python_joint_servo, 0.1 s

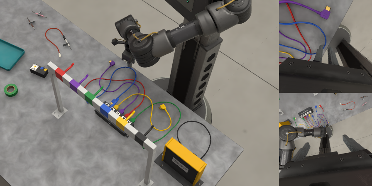R joints 160 17 -119 117 -51 56 -166, 367 -120 603, 0 0 -100, 0 -100 0, 110. L joints 67 -17 -119 91 -68 -22 -50, 291 -68 47, 0 0 -100, -93 -37 0, 18. Torso joints 933. Camera 1079 838 1668, -37 -39 -84, -77 63 5
right.servo_j([2.789, 0.290, -2.078, 2.049, -0.883, 0.979, -2.903])
right.gripper.move(0.110)
left.servo_j([1.177, -0.289, -2.073, 1.587, -1.192, -0.381, -0.868])
left.gripper.move(0.018)
torso.move(0.933)

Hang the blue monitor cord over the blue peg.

left.servo_j([1.158, -0.290, -2.088, 1.558, -1.172, -0.387, -0.894])
